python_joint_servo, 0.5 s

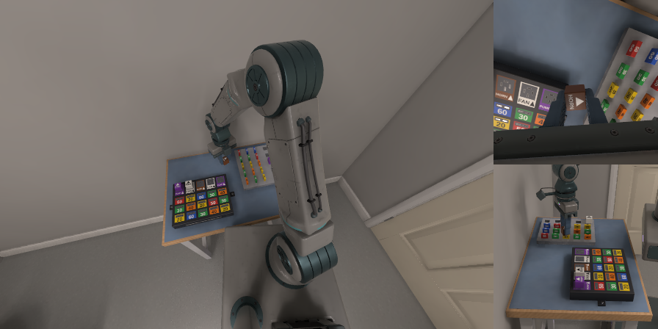R joints -20 28 11 113 -8 40 2, 463 226 110, 0 0 -100, 57 -82 0, 27. Torso joints 508. Camera -3 147 710, 59 -3 -81, -5 -100 0
arm.servo_j([-0.354, 0.485, 0.195, 1.968, -0.144, 0.699, 0.031])
arm.gripper.move(0.027)
torso.move(0.508)

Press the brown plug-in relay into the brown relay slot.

arm.servo_j([-0.408, 0.506, 0.360, 1.964, -0.269, 0.714, -0.306])
arm.gripper.move(0.000)
